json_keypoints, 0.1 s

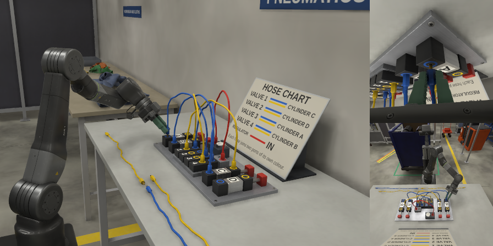R 573 217 82, 54 -46 -71, 64 77 0, 14. Base. Camera 69 -1106 551, 39 87 -30, 92 -40 2
{"arm": {"points": [507.9, 272.2, 166.6, 562.0, 204.6, 81.8, 583.6, 230.3, 81.7]}, "base": [0.0, 0.0, 0.000]}

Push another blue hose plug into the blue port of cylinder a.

{"arm": {"points": [507.6, 272.3, 163.1, 565.9, 209.6, 78.4, 578.7, 224.9, 78.3]}, "base": [0.1, 0.0, 0.000]}
